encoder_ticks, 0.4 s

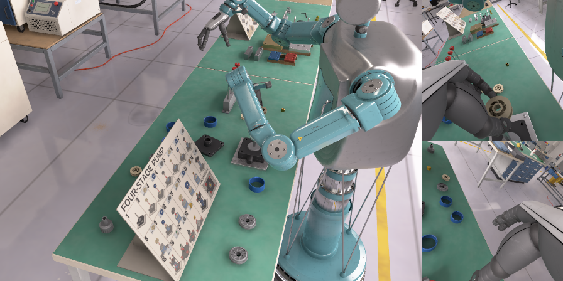R joints 51 54 -8 96 73 -94 0, 511 -381 1109, -4 13 -99, 94 34 0, 96, tips 15 -12 123, 21 106 124, 4 106 125. L joints 61 14 -55 101 90 -88 -10, 338 -34 1020, -38 2 -93, 6 100 0, 24, tips 16 -19 124, 15 -72 126, 6 -45 64. Torso joints 337. Base. Camera 500 1138 1783, 1 -79 -62, -100 -2 0
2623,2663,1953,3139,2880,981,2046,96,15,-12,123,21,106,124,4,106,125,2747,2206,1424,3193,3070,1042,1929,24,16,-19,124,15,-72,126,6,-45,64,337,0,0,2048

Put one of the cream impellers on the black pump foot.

2625,2663,1951,3139,2879,980,2046,96,15,-12,123,21,106,124,4,106,125,2747,2206,1424,3193,3070,1042,1929,9,16,-27,123,16,-64,124,6,-45,63,337,15,11,2033
